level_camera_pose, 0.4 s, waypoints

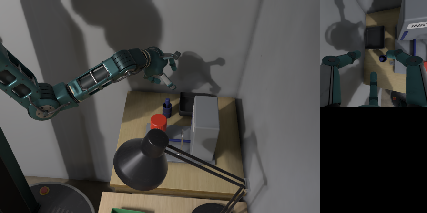R 50 821 922, 48 84 26, -46 50 -73, 68, tips 0 -42 152, 37 21 152, -36 21 152. Base. Camera 1804, 2 72 69, 100 -3 0
R513705481548584526454550427068t500500500i500500500m500500500 B500500500

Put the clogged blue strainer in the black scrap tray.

R513721481548584526454550427068
